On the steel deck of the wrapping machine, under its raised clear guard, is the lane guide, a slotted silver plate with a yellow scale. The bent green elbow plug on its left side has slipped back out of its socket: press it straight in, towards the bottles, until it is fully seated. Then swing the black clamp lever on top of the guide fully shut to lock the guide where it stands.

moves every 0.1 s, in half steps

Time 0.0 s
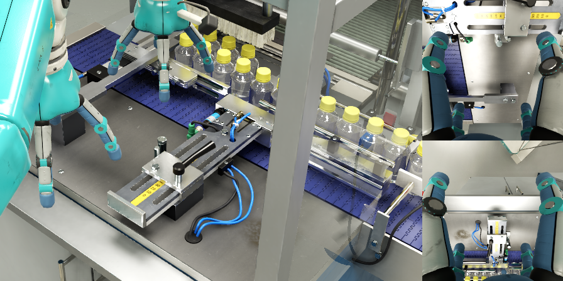C539 R464635402500600500489500599126t500427623i572500623m500572623r428500623e455598333 L491650473500600500511500401126t500573623i573500623m500427623r427500623e426606503

R498498500 L498496500
L502500500503498495500
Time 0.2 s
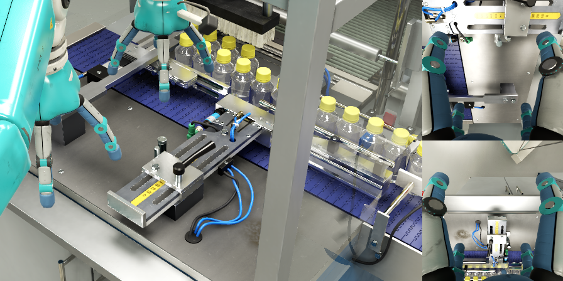C539 R464635402500600500489500599126t500427623i572500623m500572623r428500623e455598333 L491650473500600500511500401126t500573623i573500623m500427623r427500623e426606503

L510508502507494489500
L517516504511490482500
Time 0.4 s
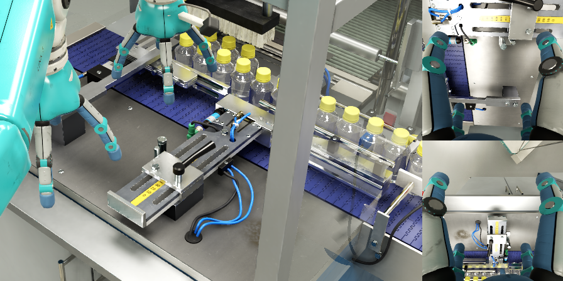C539 R464635402500600500489500599126t500427623i572500623m500572623r428500623e455598333 L493651473505600503514503401126t500573623i573500623m500427623r427500623e425606503

L522522503516488475500
L526524504519486474500
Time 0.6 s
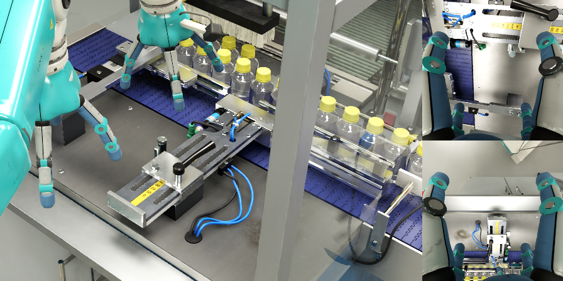C539 R464635402500600500489500599126t500427623i572500623m500572623r428500623e455598333 L496654474515598510519508402126t500573623i573500623m500427623r427500623e425607504

L526524504517486471500
R498496500 L524522504514488475500
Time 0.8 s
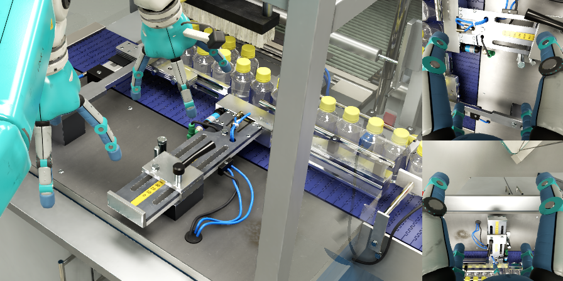C539 R464635402500600500489500599126t500427623i572500623m500572623r428500623e455598333 L499657474524596517525511404126t500573623i573500623m500427623r427500623e425609504

L519516505513490479500
L512510501510494486500
